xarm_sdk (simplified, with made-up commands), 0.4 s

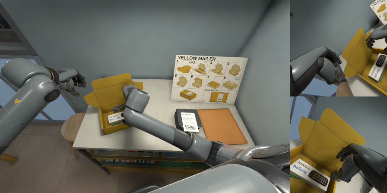R 554 -61 162, 23 1 -97, 97 4 23, 48, tips 17 15 124, 27 80 125, 6 80 125, -16 80 121. L 578 144 283, 8 -5 -100, -91 40 -10, 34, tips 17 -22 124, 26 -72 125, 6 -72 125, -15 -72 121. Base. Head -17 50. Camera 124 -22 693, 61 -19 -77, -29 -96 0
right.set_servo_cartesian([553.9, -60.6, 162.2, 167.0, 0.0, 92.3])
right.set_gripper_position(428)
right.move_thumb(17.0, 15.4, 123.7)
right.move_index(26.6, 79.8, 124.6)
right.move_middle(5.6, 80.5, 124.7)
right.move_ring(-15.6, 80.2, 120.8)
left.set_servo_cartesian([577.7, 143.5, 283.1, -174.5, -0.5, -114.0])
left.set_gripper_position(300)
left.move_thumb(16.9, -21.6, 123.8)
left.move_index(25.8, -71.8, 124.8)
left.move_middle(5.6, -72.1, 124.7)
left.move_ring(-14.8, -72.1, 121.2)
base.move(0.0, 0.0, 0.0)
head.move(-16.9, 50.1)

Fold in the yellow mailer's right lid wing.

right.set_servo_cartesian([569.4, -135.2, 193.0, 151.2, 0.0, 92.2])
right.set_gripper_position(441)
right.move_thumb(17.0, 13.7, 123.7)
right.move_index(26.5, 80.1, 124.5)
right.move_middle(5.6, 80.0, 124.7)
right.move_ring(-16.0, 79.9, 120.8)
left.set_servo_cartesian([608.1, 64.2, 306.8, -174.3, -0.6, -99.8])
left.set_gripper_position(297)
left.move_thumb(16.9, -21.4, 123.9)
left.move_index(25.6, -71.8, 124.8)
left.move_middle(5.6, -71.8, 124.6)
left.move_ring(-14.7, -72.1, 121.2)
head.move(-16.8, 50.0)
